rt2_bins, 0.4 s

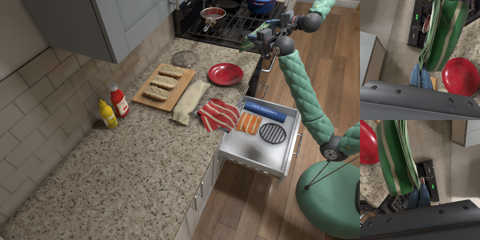R 773 -167 714, 95 -16 -26, 26 -5 97, 4. L 816 -4 713, 83 -50 -25, -26 5 -97, 4. Base. Camera 563 1065 1366, 37 -53 -76, -87 -48 -8

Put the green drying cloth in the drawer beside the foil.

0 116 131 118 128 131 133 255 112 132 118 129 131 133 249 128 128 128
